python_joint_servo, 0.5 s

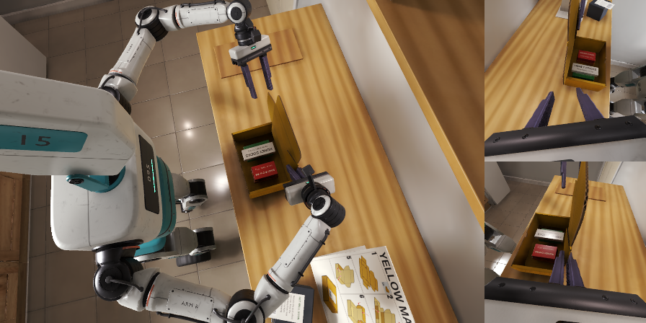R joints 86 29 -77 71 118 -75 -55, 546 -23 1001, -8 67 -74, 100 8 -4, 6. L joints 90 64 -78 86 118 -82 -42, 514 269 1020, 12 -57 -81, -92 -37 13, 56. Torso joints 338. Base. Camera 399 -259 1852, -1 33 -94, 98 -20 -8
right.servo_j([1.502, 0.509, -1.350, 1.239, 2.067, -1.313, -0.958])
right.gripper.move(0.006)
left.servo_j([1.569, 1.111, -1.354, 1.503, 2.067, -1.423, -0.739])
left.gripper.move(0.056)
torso.move(0.338)
base.move(0.000, 0.000, 0.000)

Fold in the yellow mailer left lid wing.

right.servo_j([1.502, 0.510, -1.351, 1.242, 2.066, -1.310, -0.953])
right.gripper.move(0.005)
left.servo_j([1.542, 0.901, -1.338, 1.040, 2.171, -1.585, -1.264])
